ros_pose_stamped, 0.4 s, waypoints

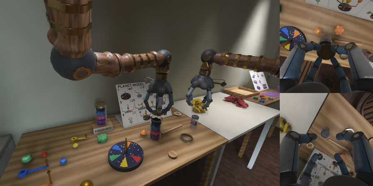R 556 -360 201, 8 -2 -100, 0 100 -2, 90, tips 0 -55 179, 55 0 179, 0 55 179, -55 0 178. L 544 -75 187, 0 1 -100, 92 -38 0, 49, tips 0 33 179, 37 0 179, 0 -36 180, -35 0 179. Base. Camera -36 247 516, 89 -32 -33, -33 -94 4
right_pose: {position: {x: 0.5562, y: -0.3596, z: 0.2008}, orientation: {x: 0.001, y: 0.999, z: -0.012, w: 0.041}}
right_gripper: {position: 0.0895}
right_thumb: {thumb_x: 0.0000, thumb_y: -0.0545, thumb_z: 0.1786}
right_index: {index_x: 0.0548, index_y: -0.0001, index_z: 0.1787}
right_middle: {middle_x: 0.0001, middle_y: 0.0546, middle_z: 0.1787}
right_ring: {ring_x: -0.0551, ring_y: -0.0004, ring_z: 0.1785}
left_pose: {position: {x: 0.5444, y: -0.0751, z: 0.1874}, orientation: {x: -0.832, y: -0.555, z: -0.003, w: 0.002}}
left_gripper: {position: 0.0490}
left_thumb: {thumb_x: 0.0000, thumb_y: 0.0327, thumb_z: 0.1794}
left_index: {index_x: 0.0372, index_y: 0.0000, index_z: 0.1793}
left_middle: {middle_x: 0.0001, middle_y: -0.0359, middle_z: 0.1798}
left_ring: {ring_x: -0.0350, ring_y: -0.0001, ring_z: 0.1795}
base: {forward: 0.0000, left: 0.0000, turn_left: 0.000}

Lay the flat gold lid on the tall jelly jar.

right_pose: {position: {x: 0.5558, y: -0.3596, z: 0.2010}, orientation: {x: 0.001, y: 0.999, z: -0.012, w: 0.041}}
right_gripper: {position: 0.0897}
right_index: {index_x: 0.0549, index_y: -0.0001, index_z: 0.1787}
right_middle: {middle_x: 0.0001, middle_y: 0.0549, middle_z: 0.1787}
right_ring: {ring_x: -0.0552, ring_y: -0.0004, ring_z: 0.1784}
left_pose: {position: {x: 0.5417, y: -0.0730, z: 0.1564}, orientation: {x: -0.832, y: -0.555, z: 0.001, w: 0.005}}
left_gripper: {position: 0.0339}
left_thumb: {thumb_x: 0.0000, thumb_y: 0.0236, thumb_z: 0.1759}
left_index: {index_x: 0.0242, index_y: -0.0001, index_z: 0.1745}
left_middle: {middle_x: 0.0000, middle_y: -0.0210, middle_z: 0.1739}
left_ring: {ring_x: -0.0220, ring_y: -0.0001, ring_z: 0.1735}
base: {forward: 0.0001, left: 0.0001, turn_left: 0.000}
